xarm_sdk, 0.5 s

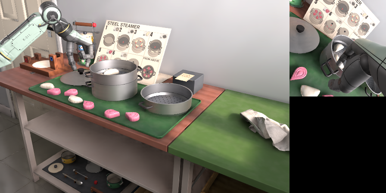R 445 -296 165, -5 -5 -100, 95 -31 -3, 29, tips 20 23 149, 20 88 150, 7 53 89, -14 49 79. Camera -498 -1016 558, 83 36 -43, 40 -92 1
arm.set_servo_cartesian([444.8, -296.2, 164.9, -178.3, 3.8, 72.0])
arm.set_gripper_position(213)
arm.move_thumb(19.6, 22.5, 149.0)
arm.move_index(19.9, 88.5, 150.2)
arm.move_middle(7.5, 52.6, 89.5)
arm.move_ring(-13.5, 48.5, 79.5)

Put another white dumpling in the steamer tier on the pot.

arm.set_servo_cartesian([396.7, -278.7, 99.9, -176.9, 14.7, 82.4])
arm.set_gripper_position(210)
arm.move_thumb(20.1, 23.0, 149.0)
arm.move_index(19.7, 88.6, 150.3)
arm.move_middle(7.3, 52.6, 89.6)
arm.move_ring(-13.5, 48.2, 78.8)
